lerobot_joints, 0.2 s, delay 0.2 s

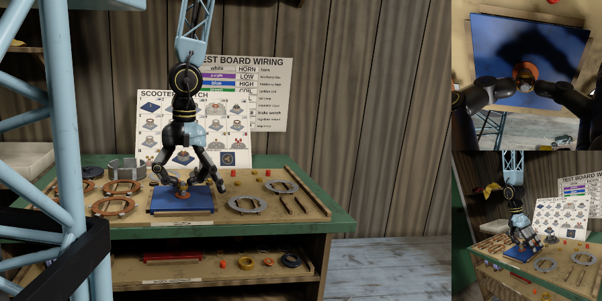R joints 17 67 8 119 55 -9 1, 528 -68 64, -1 0 -100, 36 -93 -1, 21, tips 0 -25 158, 30 105 172, 0 19 160, -30 99 175. Torso joints 800. Camera -281 -303 405, 95 15 -28, 16 -99 4
{"j1.pos": 16.6, "j2.pos": 66.6, "j3.pos": 8.4, "j4.pos": 119.3, "j5.pos": 55.2, "j6.pos": -9.2, "j7.pos": 0.6, "grip.pos": 14, "thumb_x.pos": 0.0, "thumb_y.pos": -25.1, "thumb_z.pos": 158.2, "index_x.pos": 30.3, "index_y.pos": 104.6, "index_z.pos": 172.5, "middle_x.pos": 0.0, "middle_y.pos": 19.2, "middle_z.pos": 159.7, "ring_x.pos": -30.3, "ring_y.pos": 99.5, "ring_z.pos": 174.9, "t1.pos": 800.2}

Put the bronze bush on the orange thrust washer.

{"j1.pos": 17.3, "j2.pos": 67.9, "j3.pos": 9.0, "j4.pos": 118.5, "j5.pos": 54.5, "j6.pos": -10.1, "j7.pos": 0.8, "grip.pos": 4, "thumb_x.pos": 0.0, "thumb_y.pos": -21.2, "thumb_z.pos": 156.0, "index_x.pos": 30.3, "index_y.pos": 108.1, "index_z.pos": 170.1, "middle_x.pos": 0.0, "middle_y.pos": 13.4, "middle_z.pos": 157.2, "ring_x.pos": -30.3, "ring_y.pos": 99.3, "ring_z.pos": 175.0, "t1.pos": 800.2}
